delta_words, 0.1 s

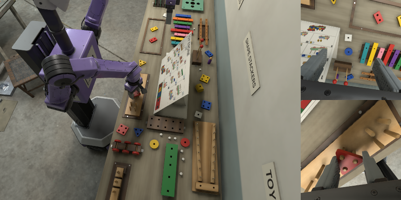R -83 887 549, -1 100 0, -63 -1 -78, 47. L 113 647 919, 0 100 0, 14 0 99, 94. Base. Camera 950, 1 87 50, 100 -1 0

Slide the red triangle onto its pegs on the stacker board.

R down 7 tipaway 0 close 10 B500500500
